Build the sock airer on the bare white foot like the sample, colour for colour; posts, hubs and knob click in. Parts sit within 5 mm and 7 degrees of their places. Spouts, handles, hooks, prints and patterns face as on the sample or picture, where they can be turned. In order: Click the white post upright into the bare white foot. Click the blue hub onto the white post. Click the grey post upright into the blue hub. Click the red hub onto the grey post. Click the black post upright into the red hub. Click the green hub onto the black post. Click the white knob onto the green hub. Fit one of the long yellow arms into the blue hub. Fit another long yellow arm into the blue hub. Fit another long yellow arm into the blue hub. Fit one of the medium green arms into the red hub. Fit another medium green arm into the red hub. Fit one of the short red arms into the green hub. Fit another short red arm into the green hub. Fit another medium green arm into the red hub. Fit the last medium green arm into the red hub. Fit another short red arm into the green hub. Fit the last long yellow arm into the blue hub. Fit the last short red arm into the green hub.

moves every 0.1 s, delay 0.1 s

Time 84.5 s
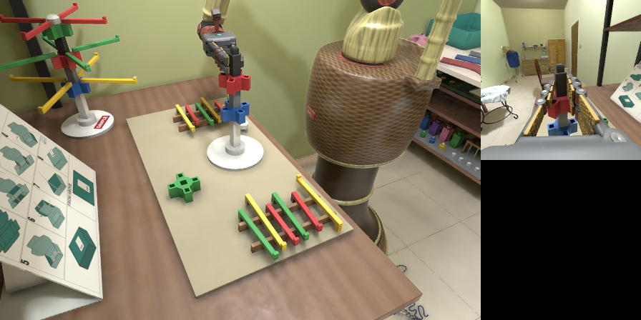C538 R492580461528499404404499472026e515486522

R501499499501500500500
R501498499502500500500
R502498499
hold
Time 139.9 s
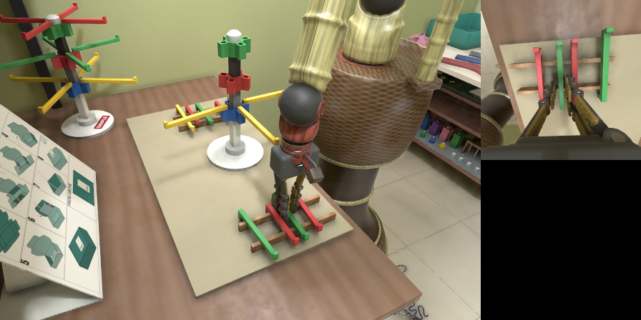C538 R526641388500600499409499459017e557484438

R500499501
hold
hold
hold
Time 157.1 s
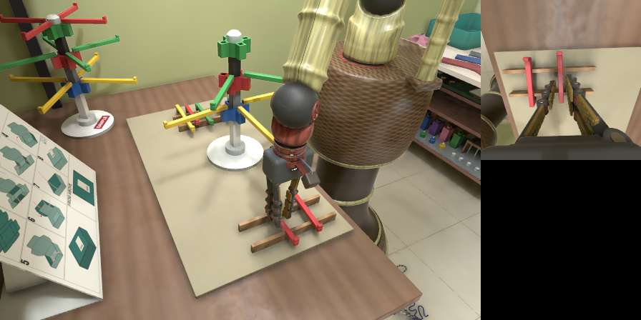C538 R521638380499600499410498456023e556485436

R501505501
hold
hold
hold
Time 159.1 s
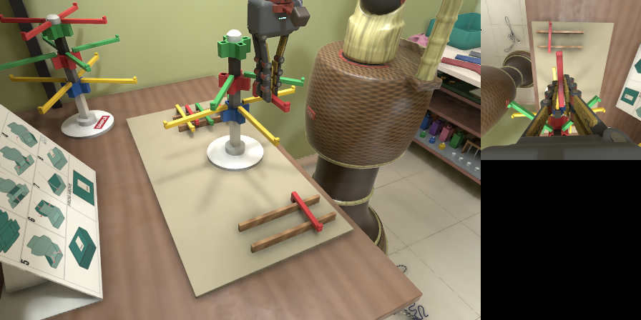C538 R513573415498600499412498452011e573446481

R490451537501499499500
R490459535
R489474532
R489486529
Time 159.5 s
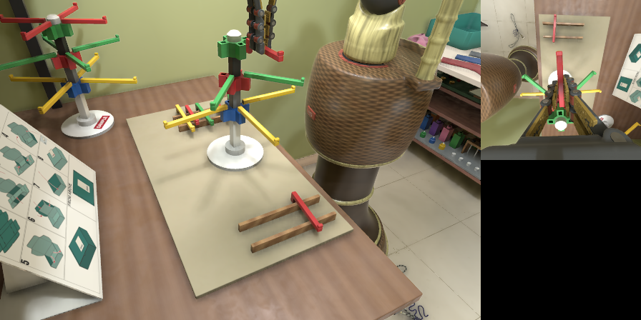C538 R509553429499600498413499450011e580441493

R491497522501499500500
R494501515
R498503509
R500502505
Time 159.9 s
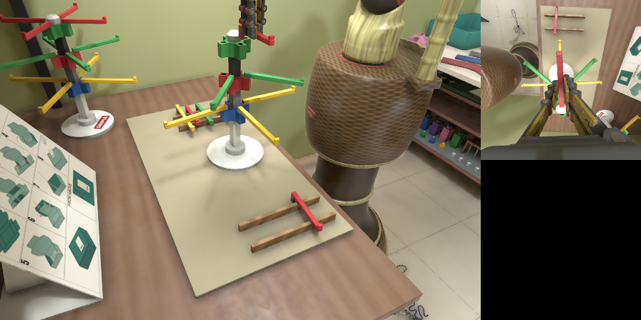C538 R505551438500600499414499450011e582440497

R501500503
hold
hold
R500500502500501501500
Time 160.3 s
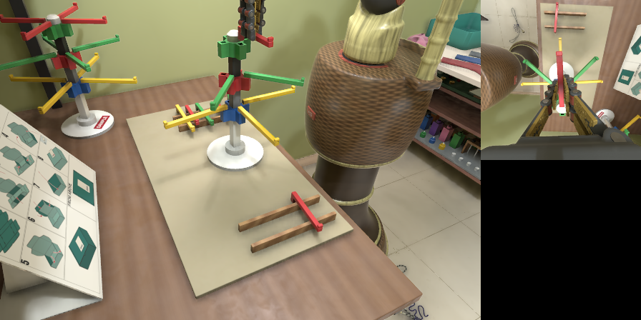C538 R505552439499600500414499450011e582440497

R500503501
R501507501
R501509501
R501511502
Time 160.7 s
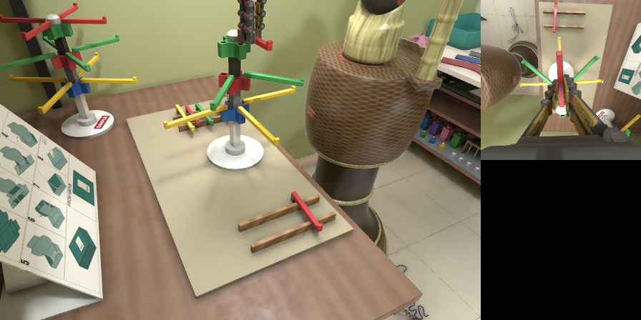C538 R505554439499600500413499450011e581440496

R501512502
R501509502
R501504501
R501500501
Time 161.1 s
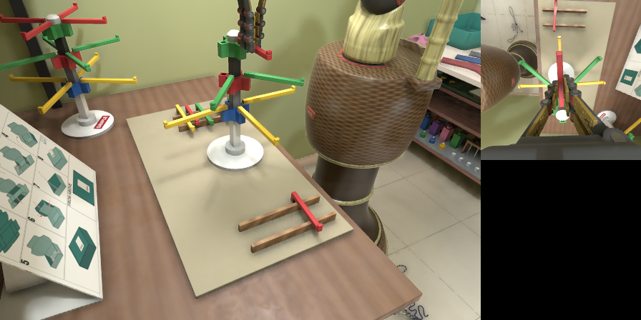C538 R504559439499600500413499450011e579441495

hold
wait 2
R501498502500500500511
hold
hold
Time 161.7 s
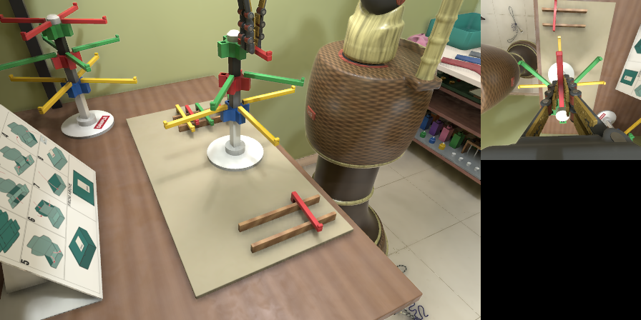C538 R505559439499600500413499450011e579441495

hold
hold
hold
R500494501
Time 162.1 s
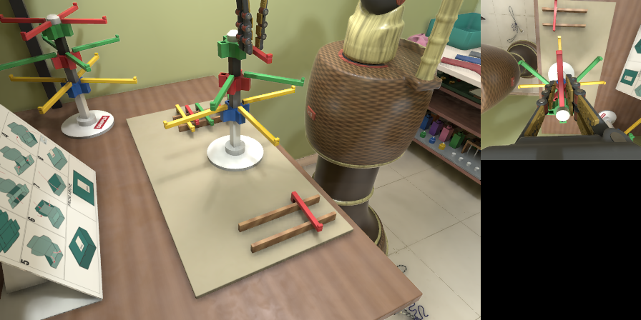C538 R505559439499600500413499450023e579441495

R501485501
R503478496
R507477489
R512481476
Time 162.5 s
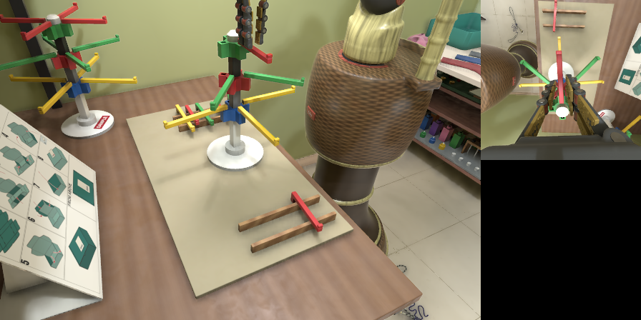C538 R505555438499600500413499450023e581440496

R517486461500501500500
R520495454500502500500
R519503457499502500500
R517516466499502499500
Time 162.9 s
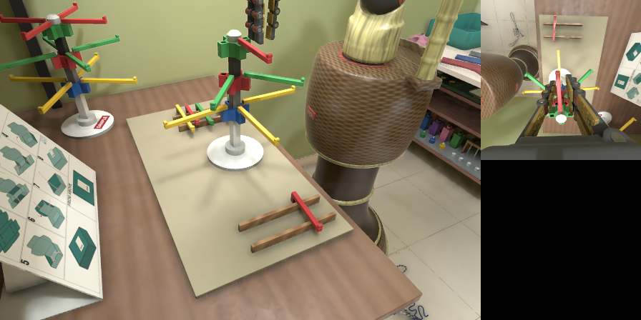C538 R511549424498600500413499451023e581441492

R516530474499503499500
R517544479499503500500
R519554480499503500500
R521560481499503500500
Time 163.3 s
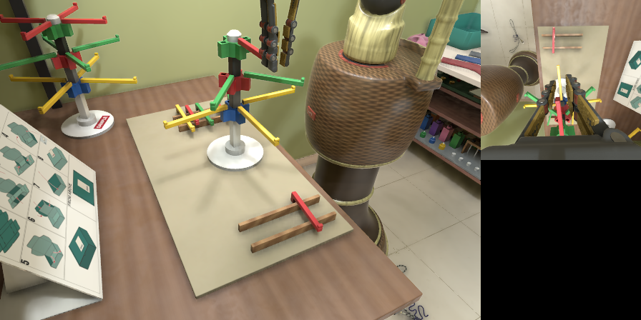C538 R517560411499600500411499454023e578444483

R520563482499503500500
R520563483498503500500
R520563484498503500500
R520563485499504500500
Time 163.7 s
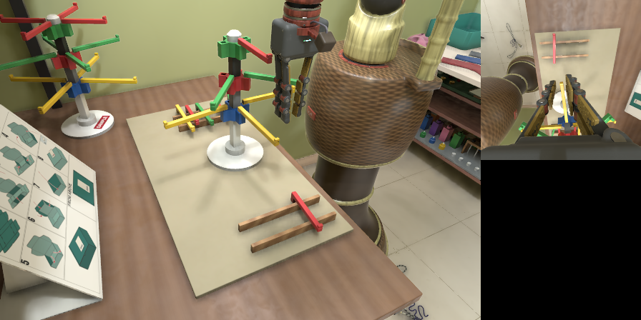C538 R525585403499600500409499458023e573451471

R520563485499504500500
R519562485
R518559486498502500500
R515551489
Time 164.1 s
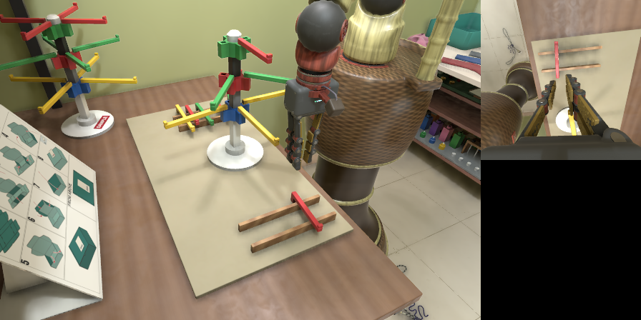C538 R533611396499600500407499462023e568463455

R511541493
R506528496
R503518499
R502510500
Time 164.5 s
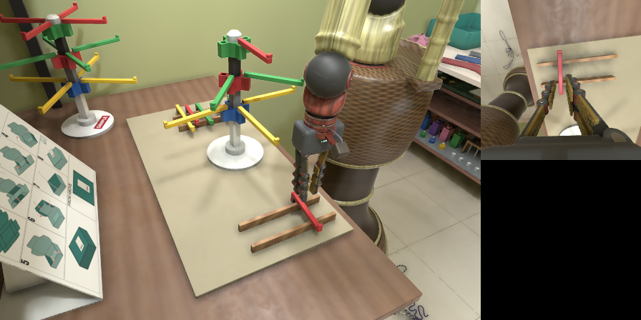C538 R537629391499600499407499463023e566473445

R502505501
R501501501
Re496500489
Re495500489
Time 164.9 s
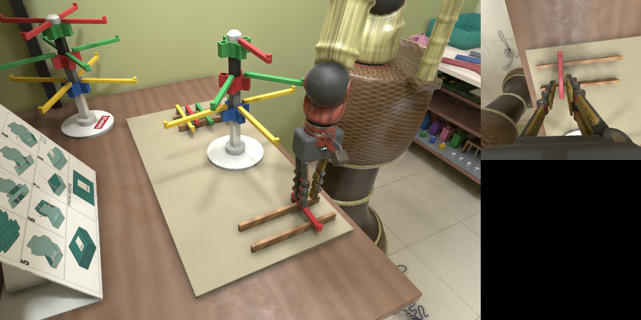C538 R538632391499600499407499463023e565475443

hold
hold
hold
hold
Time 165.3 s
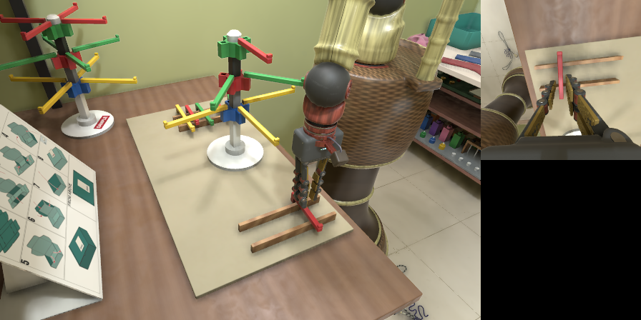C538 R537632391499600499407499463023e564474442

R501504501500501501500
R501510501
R501516502
R500515501500500500477
R500514501
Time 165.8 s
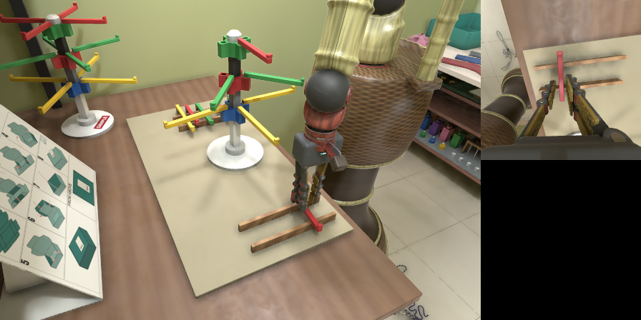C538 R538636391499600499407498464023e564477440

R500510501
R501505502
hold
hold
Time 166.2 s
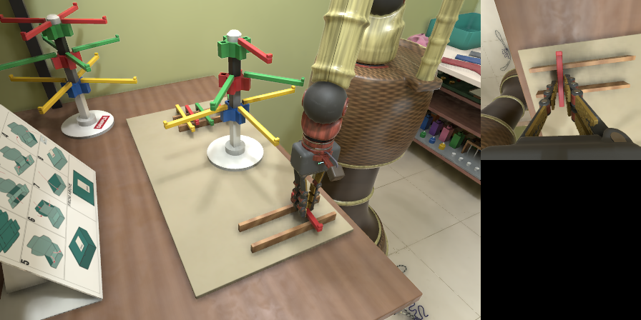C538 R537641391499600499407499464012e562481437

hold
R500489501
R500479501
R500467504500499500500
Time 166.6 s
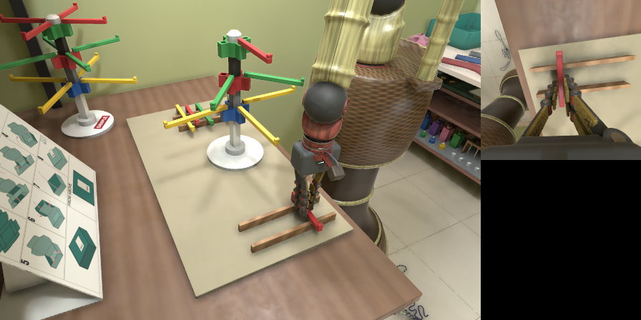C538 R537640391499600499407498464012e563480438

R500461510500498500500
R498453521500494500500
R496449532501488500500
R495447539501480500500
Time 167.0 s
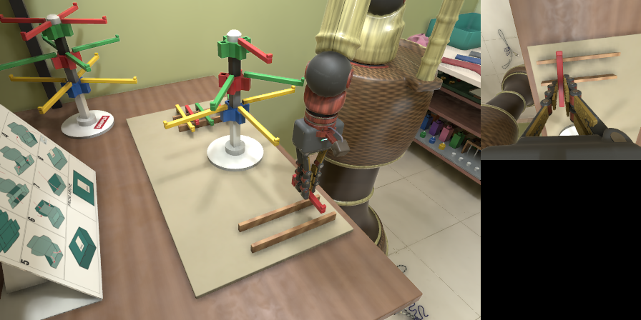C538 R537626395498600498408498461011e566469447

R495447542501474500500
R495447542501469500500
R494447543502466500500
R493448543502464500500
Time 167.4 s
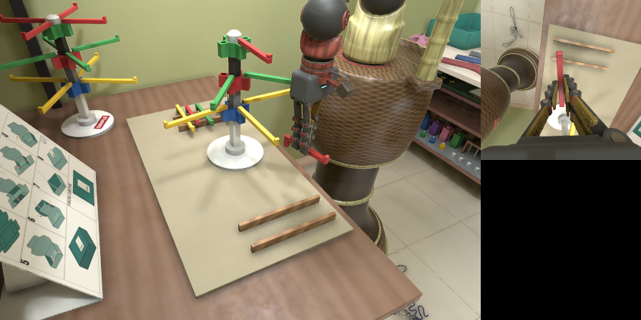C538 R535605411498600498426497433011e572454467

R491449543502463500500
R490450544502463499500
R488450544502464500500
R487450545502464500500
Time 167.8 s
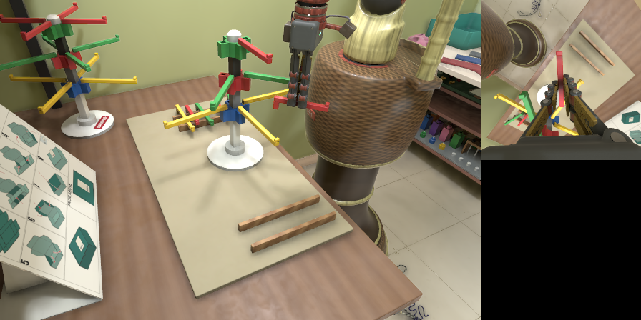C538 R531585428499600498467498406011e581443487

R486450545502464500500
R485450544502464500500
R483452544502466500500
R481457542501471500500
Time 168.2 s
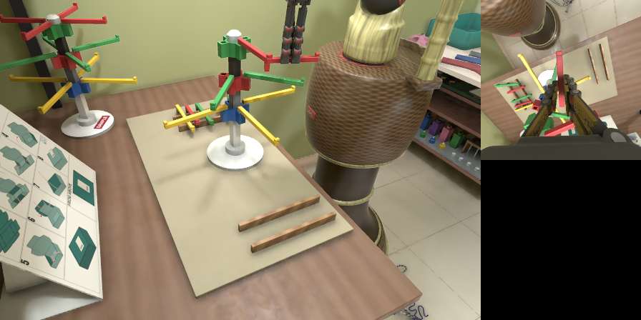C538 R526565446499600498516499401011e592438504

R479464540501478500500
R478476535502486500500
R479487528502491500500
R483498520
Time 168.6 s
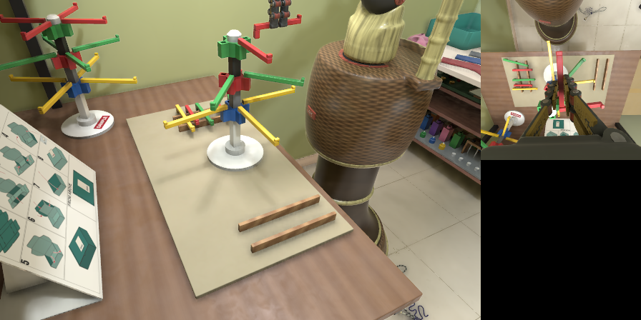C538 R518551461499600498546499411011e599437510

R488503513
R494503507
R498501503500499501500
hold
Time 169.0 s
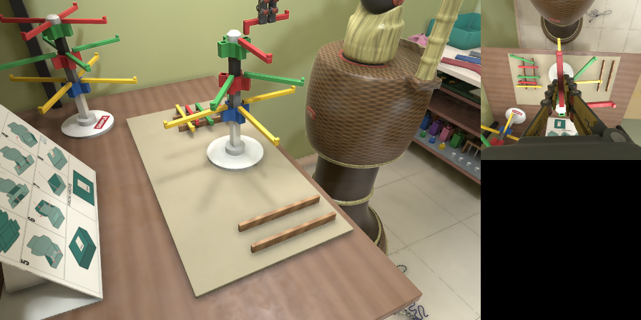C538 R512552467500600500550500413011e597437509

hold
hold
R500501502
R500504503
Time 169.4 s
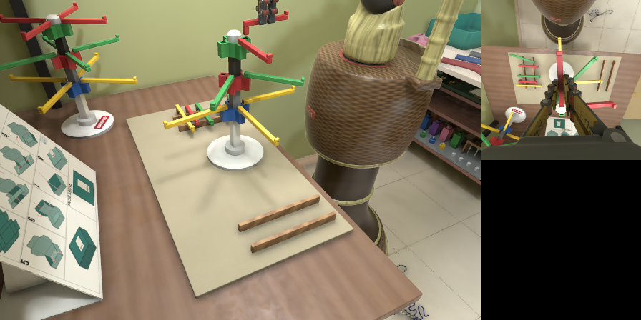C538 R512552467499600500551500414011e597437509

R500507503
R500509502
R501511501
R501512501
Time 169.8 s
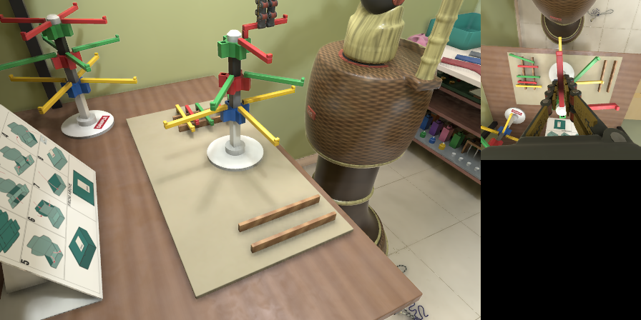C538 R512555467499600500551500414011e595437509

R502509502
R501504502
hold
hold
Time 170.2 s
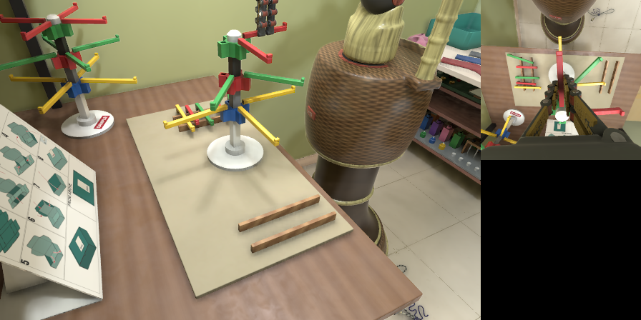C538 R512559467499600500551500414011e594438508

R501499501500500500511
hold
hold
hold
hold
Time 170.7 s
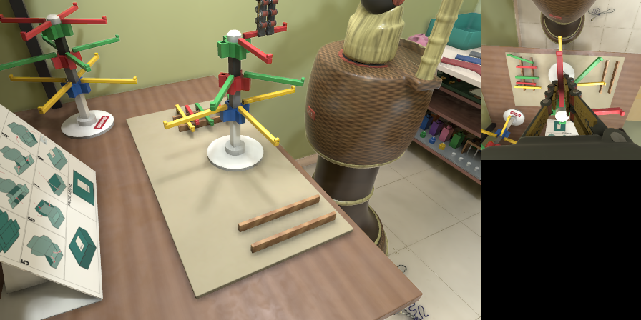C538 R512559467499600500550500414013e594438508

hold
R500497502
R500490502
R500482503
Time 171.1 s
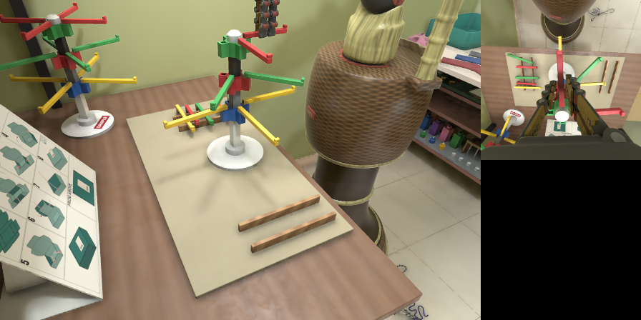C538 R512559467499600500551500414023e594438508

R498478509499499500500
R495480516500498500500
R491488523500496500500
R489497527500493500500
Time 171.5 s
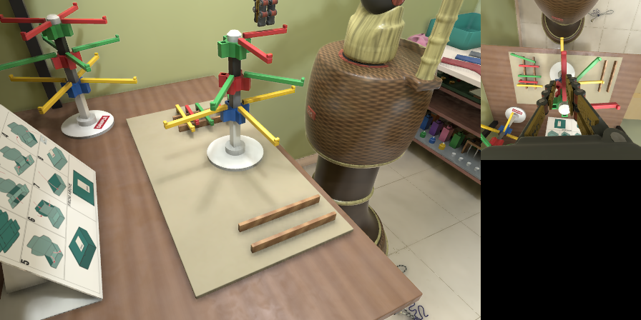C538 R511552470499600499552500414023e597437510

R488513530500489500500
R488527533500485500500
R488542535501479500500
R488550537501475501500
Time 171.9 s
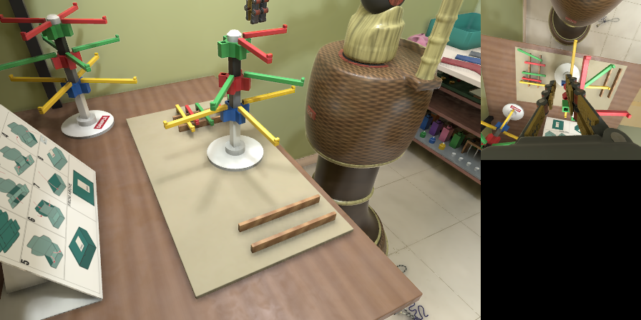C538 R506556481499600499563499423023e594438509

R488554537501473501500
R489554536500473501500e456509499
R489554535500473501500e452512501
R489555535501473501500e450516504
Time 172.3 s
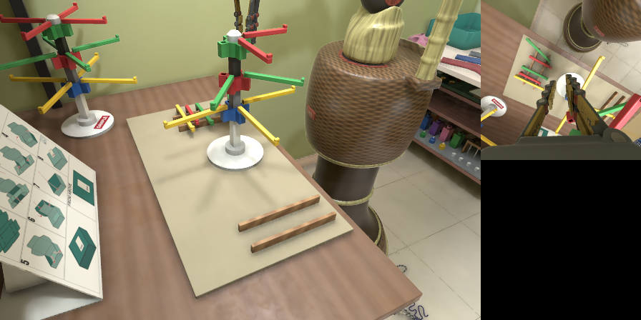C538 R500578495500600499586499449023e579441508

R489556535501473501500e449521507
R489555535501474501500e448524510
R489554535500475502500e447527513
R490554534500476502500e448529516
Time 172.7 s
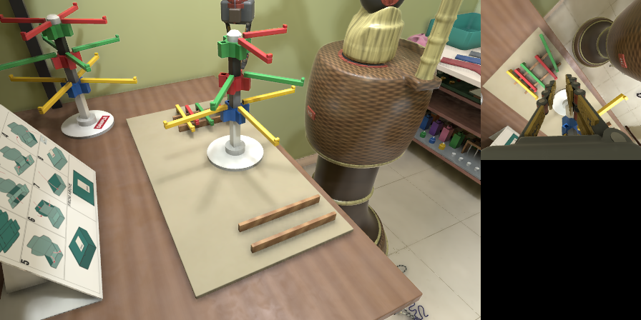C538 R495600509500600499599500484023e559448511

R490552532501480501500
R492548528501485501500
R494539520501491501500
R497530513
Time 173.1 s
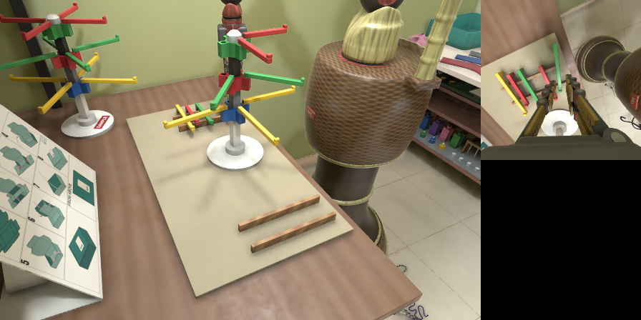C538 R490621522500600499599500512023e540460518

R498519507501498501500
R500512504
R500506501
hold
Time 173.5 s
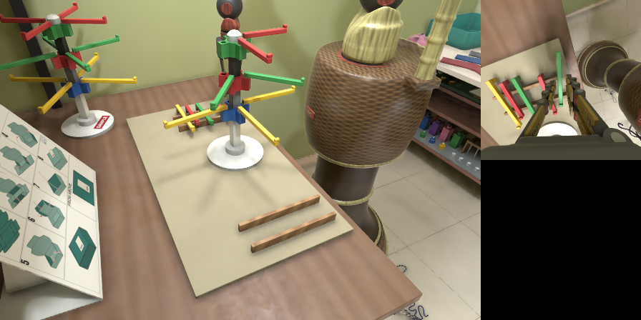C538 R489631526500600499599500516023e532467521

R500500500
R501499500
hold
hold
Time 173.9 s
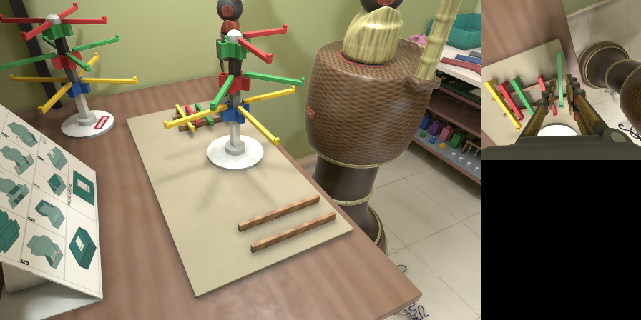C538 R489632527499600499599501516023e532468521

hold
hold
R502499498
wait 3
R500504499
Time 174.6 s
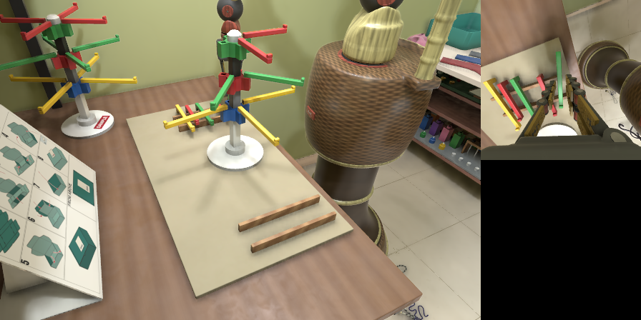C538 R489632526499600499599501516023e532468520

R499510499500500501500
R500516498
R500517499501500501478
R501516499
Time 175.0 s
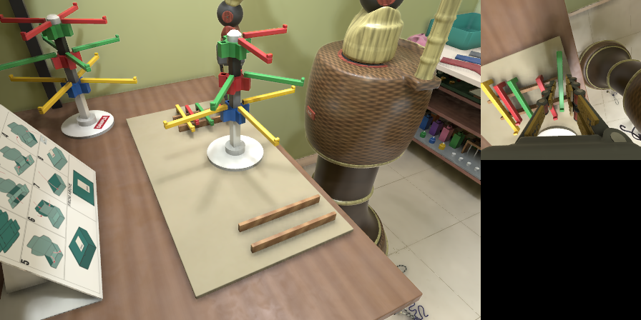C538 R489637526499600499599501516023e529470521

R501512500500500500500
R501505500
hold
hold
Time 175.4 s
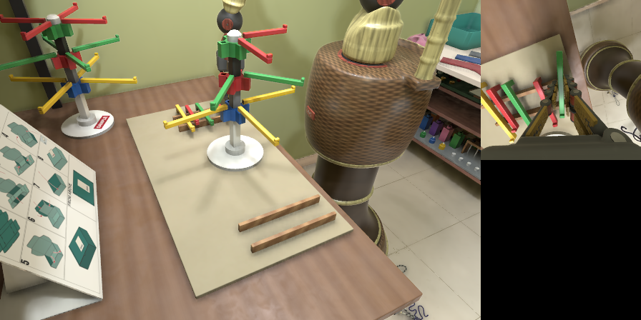C538 R488641526499600500599501516012e525474521

R502489500
R501479499
R498467496500501501500
R496462490500504500500
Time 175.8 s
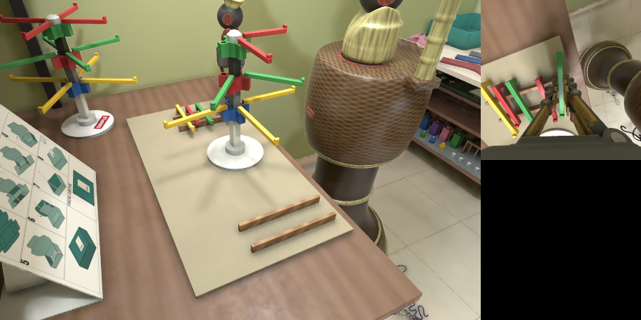C538 R489637525499600500599501516011e528472520

R490456477500513500500
R485453466500523499500
R483455460500532499500
R482458460499539500500
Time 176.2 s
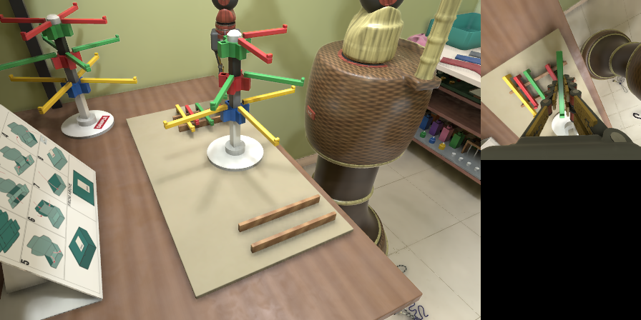C538 R484619516498600501600502494011e538462514

R483461462499542500500
R483462463499543500500
R482462463499544500500
R482462462499544500500
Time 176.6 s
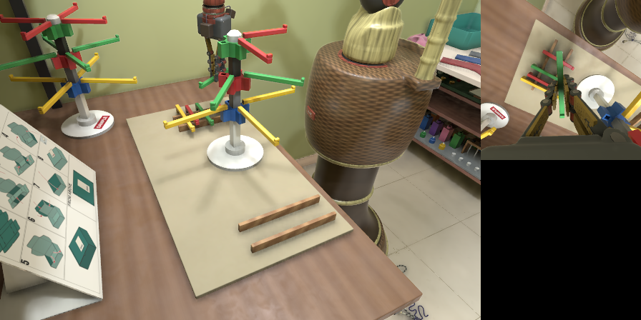C538 R477604500499600501580502440011e545455507

R482462461499544500500
R483463462499543500500
R483463462499543500500
R484463462499542500500
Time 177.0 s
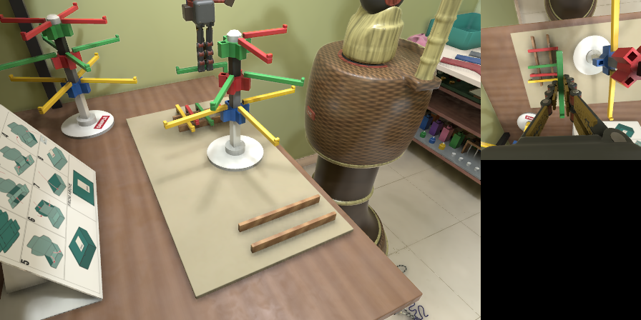C538 R470589484499600501532501405011e549452501

R488465462499538500500
R493469463499532500500
R502478468499522500500
R509488475499513500500
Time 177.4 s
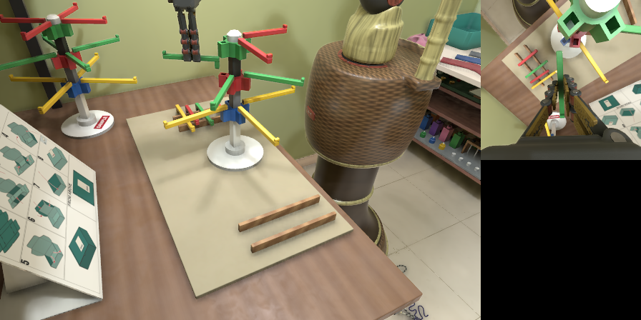C538 R466576469499600501483500402011e550451496

R514496484499506500500
R514499492
R511499497
R506499500
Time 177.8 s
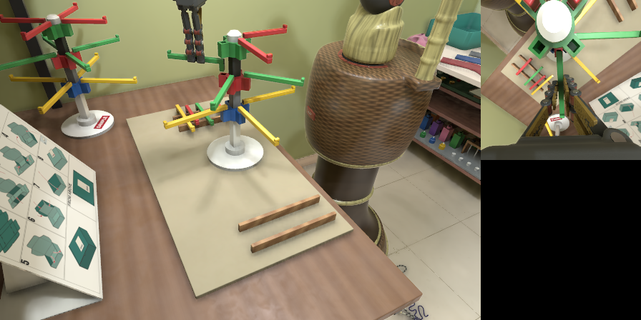C538 R470575462499600500475500403011e554450493

hold
hold
R501499501500501500500
hold
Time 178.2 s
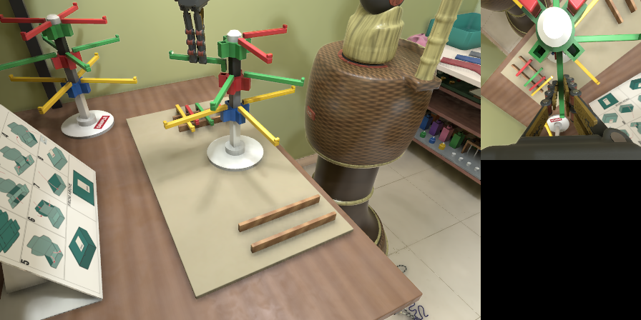C538 R471575462499600500475500403011e554449493

hold
hold
hold
R500498502
R500498503
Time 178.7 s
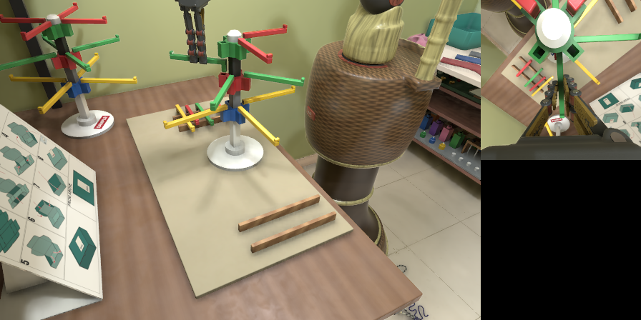C538 R471575462499600500474500403011e554449493

hold
hold
hold
R500501503
R499502504500499501500
